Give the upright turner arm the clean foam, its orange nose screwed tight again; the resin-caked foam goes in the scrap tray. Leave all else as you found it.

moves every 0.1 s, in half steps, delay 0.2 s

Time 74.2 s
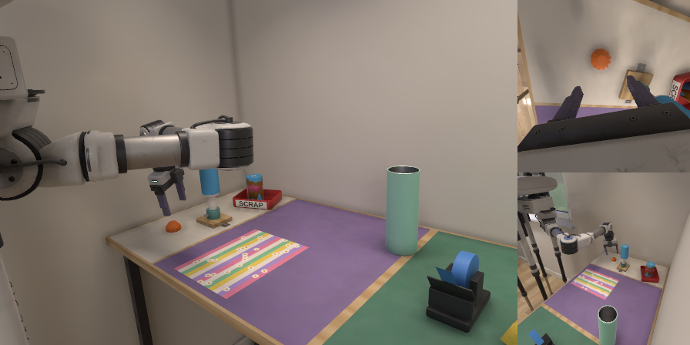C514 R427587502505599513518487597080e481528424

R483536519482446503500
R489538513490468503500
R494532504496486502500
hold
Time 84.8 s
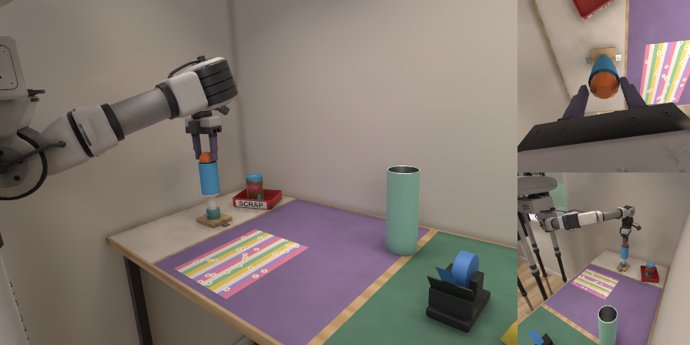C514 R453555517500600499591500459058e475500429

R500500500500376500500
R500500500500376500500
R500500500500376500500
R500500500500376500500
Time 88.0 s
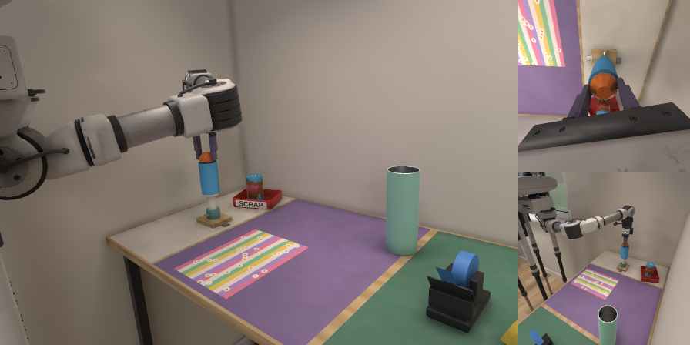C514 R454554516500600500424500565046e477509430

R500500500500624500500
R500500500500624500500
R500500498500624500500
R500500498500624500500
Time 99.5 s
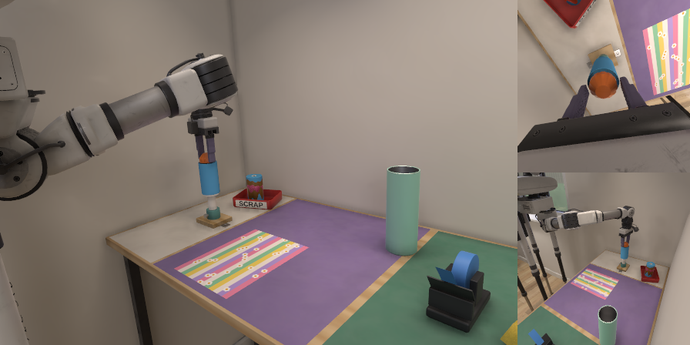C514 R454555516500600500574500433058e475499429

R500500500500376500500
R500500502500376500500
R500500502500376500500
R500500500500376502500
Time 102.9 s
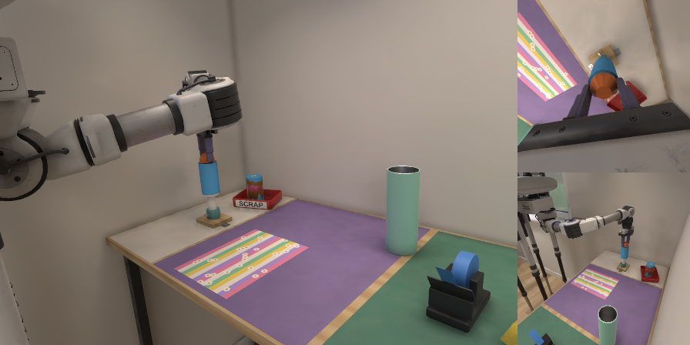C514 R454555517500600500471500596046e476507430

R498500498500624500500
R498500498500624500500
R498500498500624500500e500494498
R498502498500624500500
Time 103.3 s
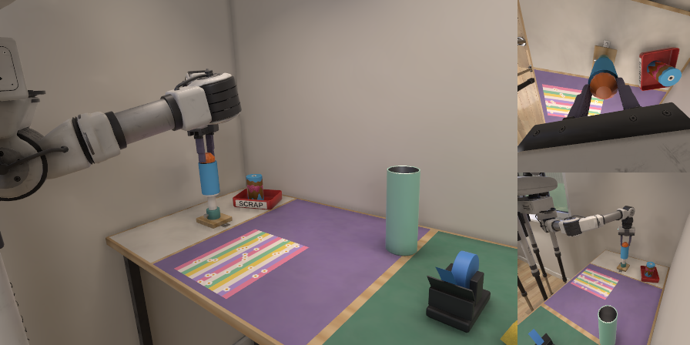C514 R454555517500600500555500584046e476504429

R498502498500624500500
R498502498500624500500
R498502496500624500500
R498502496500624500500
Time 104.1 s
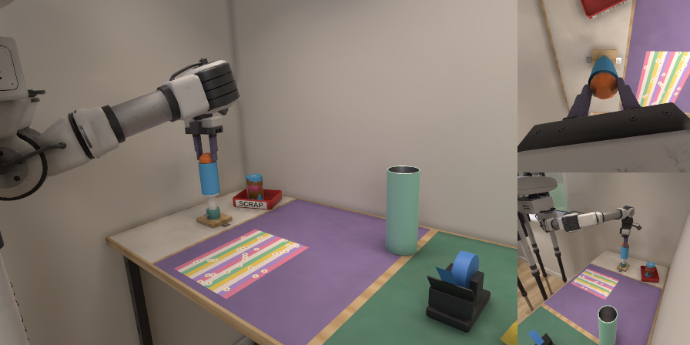C514 R454555517500600501573500432046e475498428

R496502498498624502500
R496502498498624502500
R496502498498624500500
R496502498498594500500
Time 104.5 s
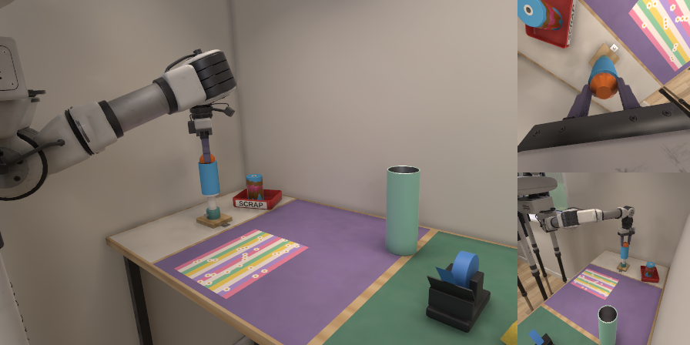C514 R454555517500600500494500400046e473493428

R496502498498546500500
hold
hold
R500500500500500500500
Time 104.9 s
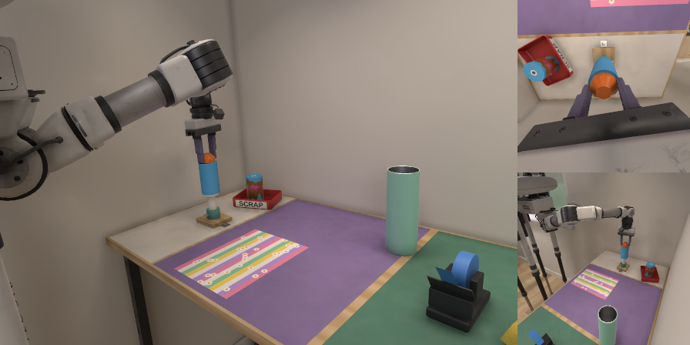C514 R454555517501600500444500417046e472491428

hold
hold
hold
hold
R498500500500500500512
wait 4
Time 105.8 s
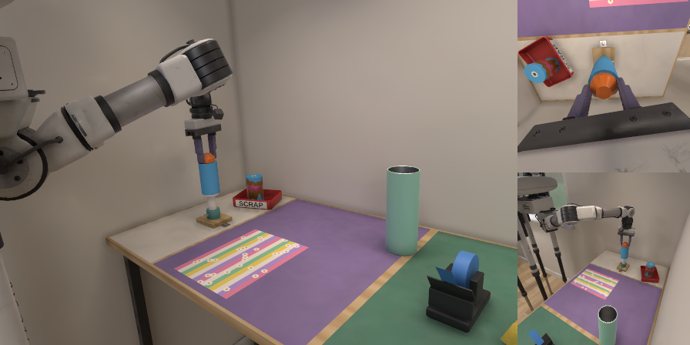C514 R454555517501600500444501417047e472491428

R502500500
R502500500500478500500
R500502498498432502500
R498502498498394502500
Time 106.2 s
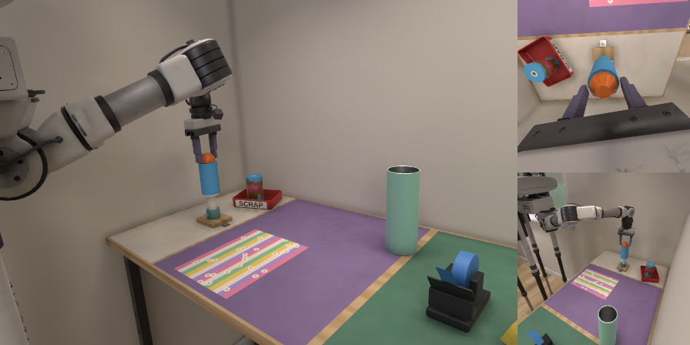C514 R454555517501600500445501417058e472491428

R498502500500378500500
R500500500502376500500
R500498500502376500500
R500500500500376500500
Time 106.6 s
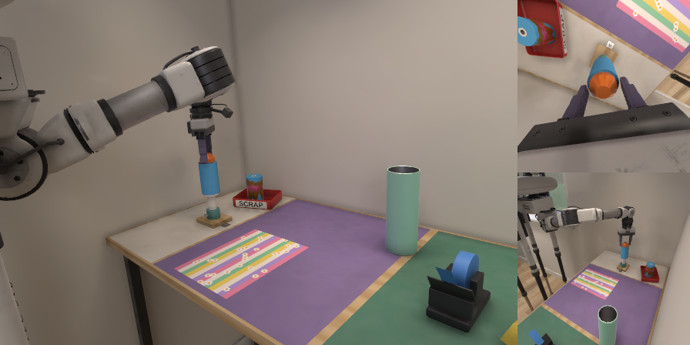C514 R453555516500600500514500401058e474495428

R500500500500376500500
R498502500500376500500
R500500500500376500500
R500500500500376500500
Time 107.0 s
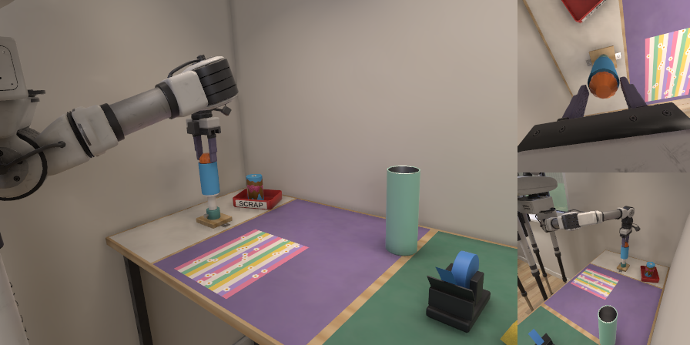C514 R453555516500600500585500447058e475500428

R500500500500376500500
R500500500500376500500
R500500500500376500500
R500500502500376500500
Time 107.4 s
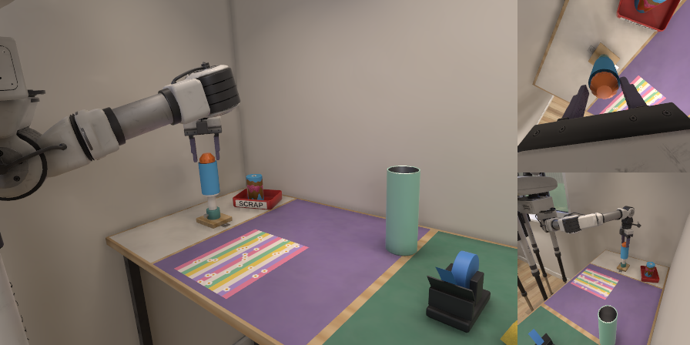C514 R453555516500600500595500531058e476503429

R500500500500376500500
R500500500500376500500
R500500500500376500500
R500500500500376500500
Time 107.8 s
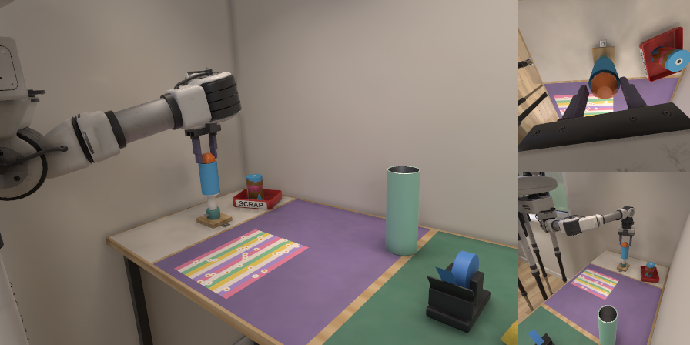C514 R453555516500600500537500593058e477506429

R500500500498376500500
R500500500500376500500
R500500500500376500500
R500500500500376500500
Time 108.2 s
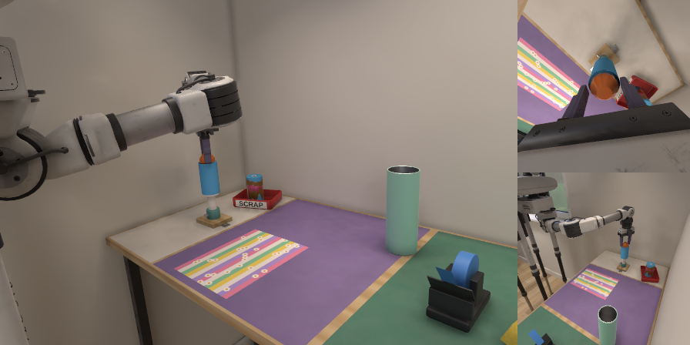C514 R453555516500600500453500588058e477508430

R500500500500376500500
R500500500500398500500
R500500500500444500500
R500500500500482500500
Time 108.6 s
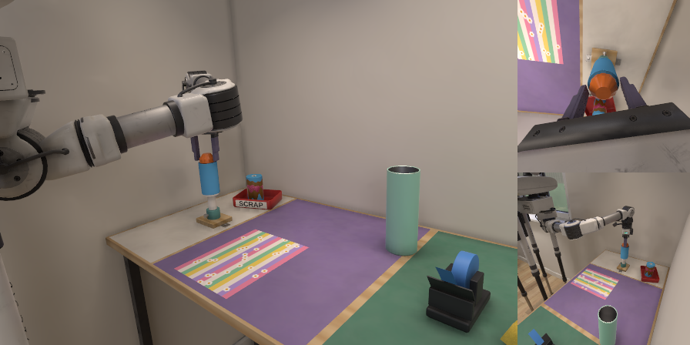C514 R453555516500600500402500521058e477510430

hold
hold
R500500500500500500460
R500500500500500500460
R500500500500500500460
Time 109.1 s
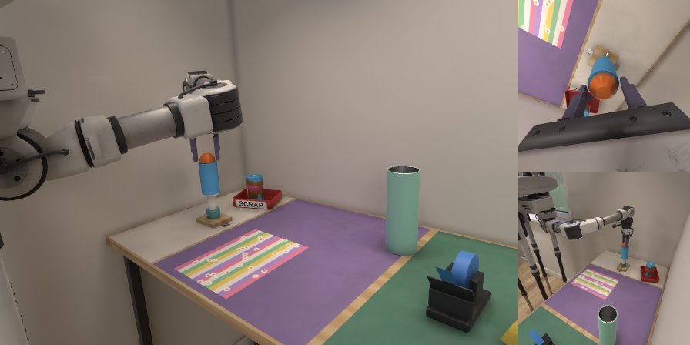C514 R453555516500600500400500506058e477510430

hold
R498500500500500500460
R498500500500500500490
R498500500500522500490
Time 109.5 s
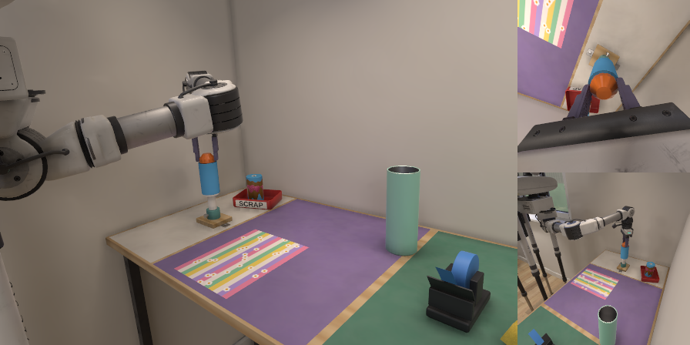C514 R454555516500600500400500507046e477510430

R498500500500566500490
R498500500500604500500e498498504
R498500500500618500500
R498500500500620500500
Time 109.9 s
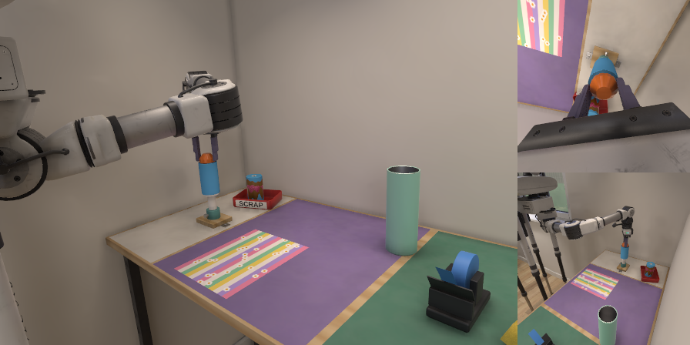C514 R454555516500600500411500545046e477510430

R500500500500620500500
R500500500500622500500
R500500500500622500500
R500500500500622500500
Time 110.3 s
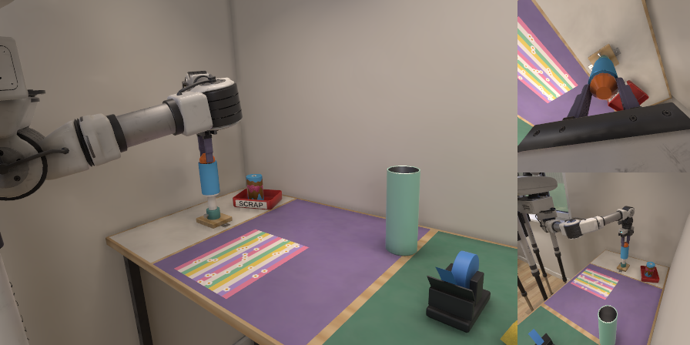C514 R453555517500600500474500597046e477508430

R500500498500620500500
R500500498500620500500
R500500498500622500500
R500500498500622500500
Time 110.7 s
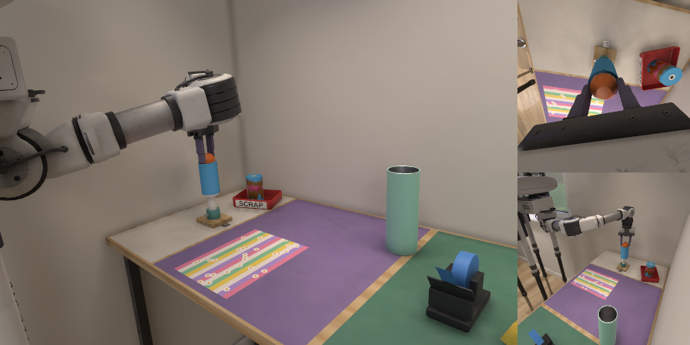C514 R453555517500600500555500583046e476505429

R500500498500620500500
R500500496500620500500
R498500496500622500500
R498500496498614500500e498490498
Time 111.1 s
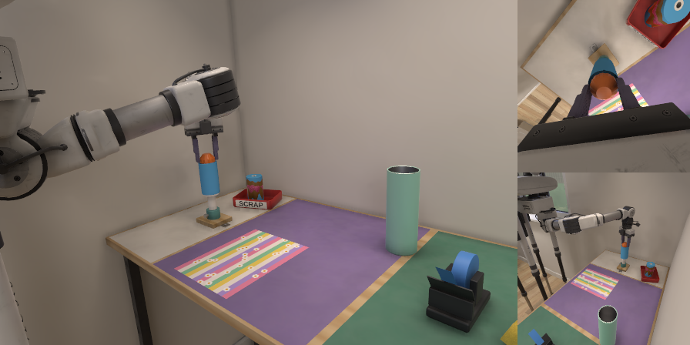C514 R454555517500600500599500513046e476502429

R498500496498596500500
R498500496498576500500
R498500496498560500500
R496500496498550500500
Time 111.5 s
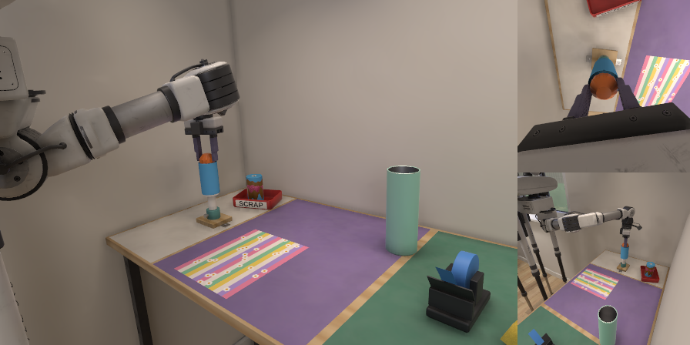C514 R454555517500600501584500447046e475500428

R496500496498542500500
R496500496498536500500
R496500496498534500500
R496500496498534500500
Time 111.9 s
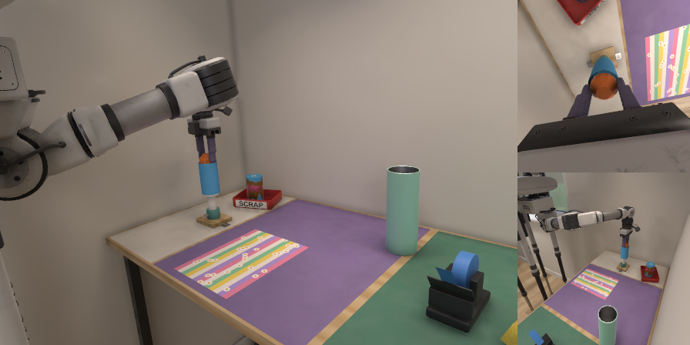C514 R454555517500600501563500423046e475498428

R496500496498534500500
R496500498498534500500
R496500498498534500500
R496500498498532500500
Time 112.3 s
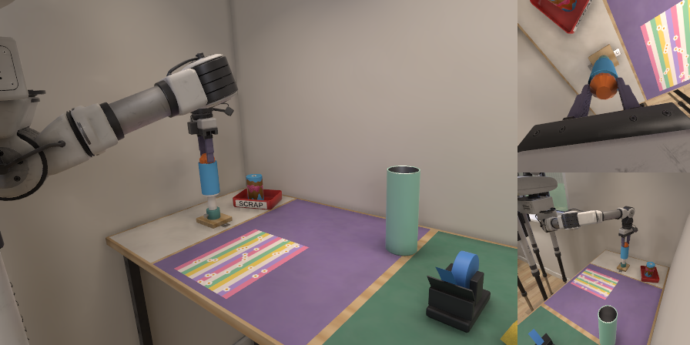C514 R454555517500600500544500410046e474497428

R498500498500524502500
R500500500500494500500
hold
hold
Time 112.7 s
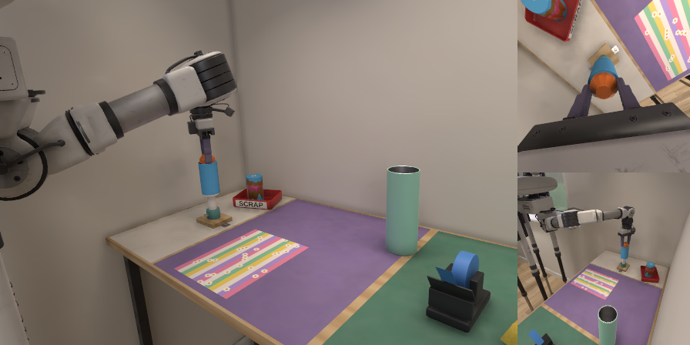C514 R454555517500600500532500405046e474496428

hold
R500500500500496500500
R500500500500496500540
R500500500500496500540
R500500500500496500540
R500500500500496500540
R500500500500496500540
R500500500500498500535
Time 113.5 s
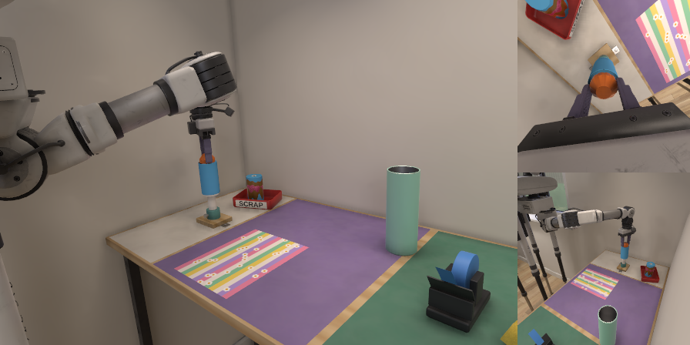C514 R454555517500600500535500406048e474496428

hold
hold
R500496500
R500478500
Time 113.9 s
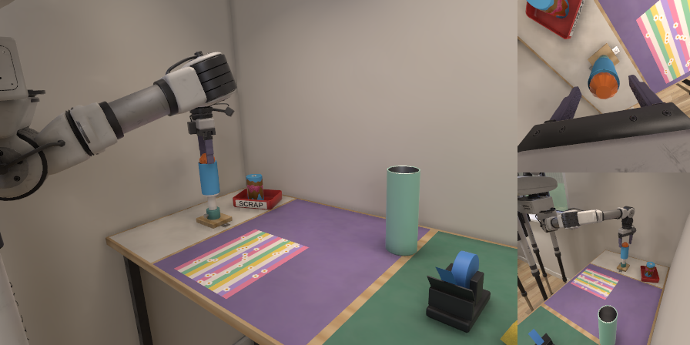C514 R454555517500600500536500407090e474496428

R500458500502498498500
R498452496510488495500
R495456490517476491500
R495458482531460484500e530498438
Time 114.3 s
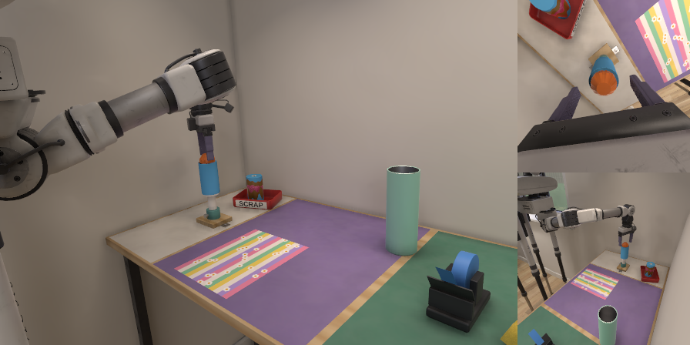C514 R454550517501600501537501407090e474493427

R493456478540446473500e539510419
R492458474546440465500
R490458475543440459500
R488462475539446457500
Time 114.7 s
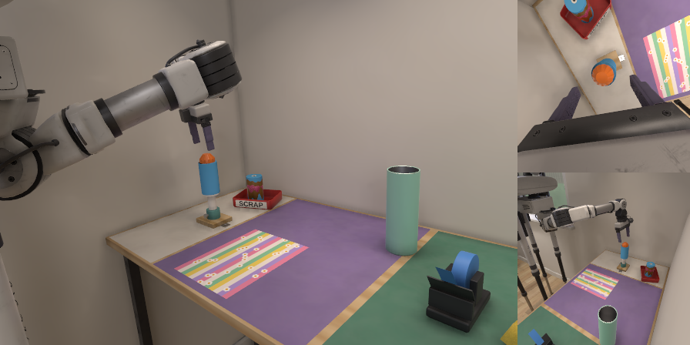C514 R452541513512596526564513425090e480492412

R488466477533452458500
R493476482526466466500
R495484488517478477500
R496492494509490487500
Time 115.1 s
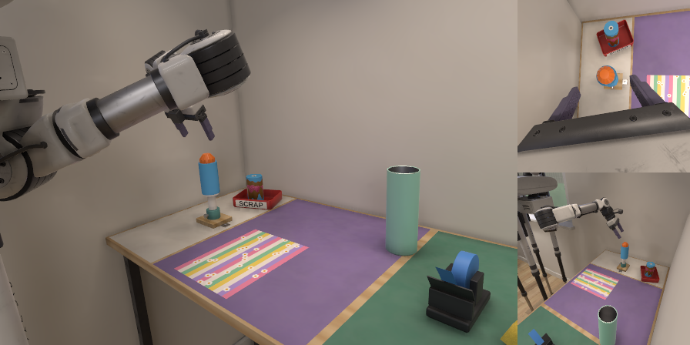C514 R450533508523580556590505456090e483490396

hold
R500500500500500500500
hold
hold
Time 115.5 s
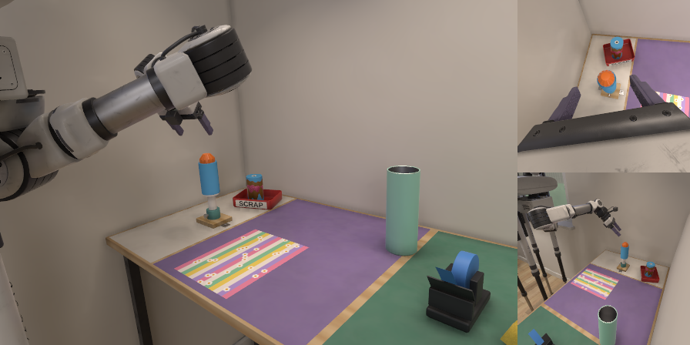C514 R450532507526574562593500462090e483490394

hold
hold
hold
hold
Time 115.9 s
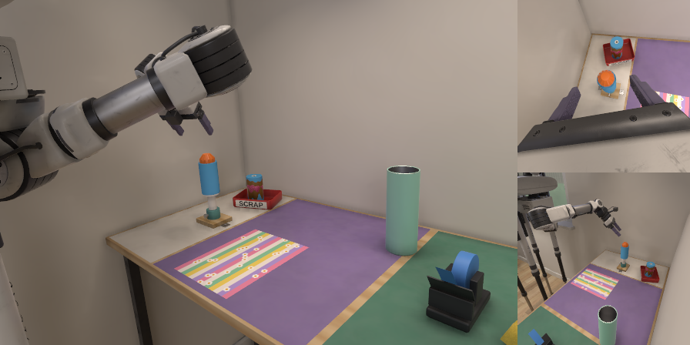C514 R450532507525574562593500462090e483490394

hold
hold
hold
hold
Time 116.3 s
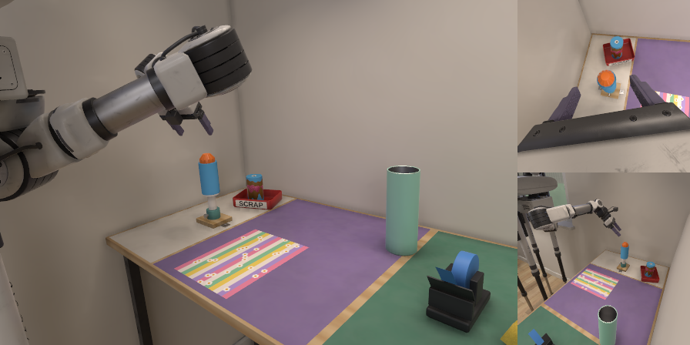C514 R450532507525574562593500462090e483490394

hold
hold
hold
hold
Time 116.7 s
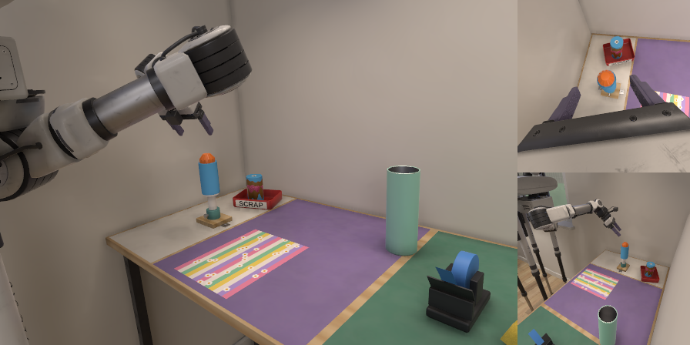C514 R450532507525574562593500462090e483490394

done
